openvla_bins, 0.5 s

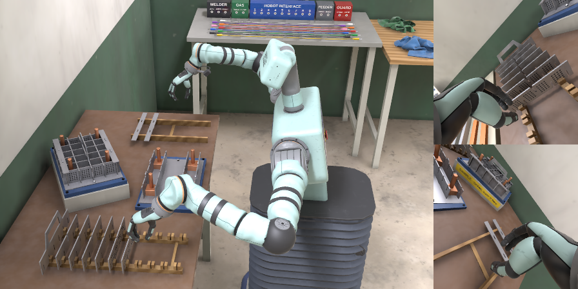R -147 -192 2106, 0 85 52, -96 14 -23, 31, tips 13 17 104, 18 61 105, 3 61 105. L -212 262 1470, -9 85 52, 99 1 15, 14, tips 12 -26 105, 17 -52 106, 4 -53 106. Base. Camera 1105, 0 -85 -52

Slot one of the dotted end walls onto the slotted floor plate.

128 128 128 128 128 128 99 128 128 128 128 128 128 128 128 128 128 128 128 128 128 128 44 128 128 128 128 128 128 128 128 128 135 143 115
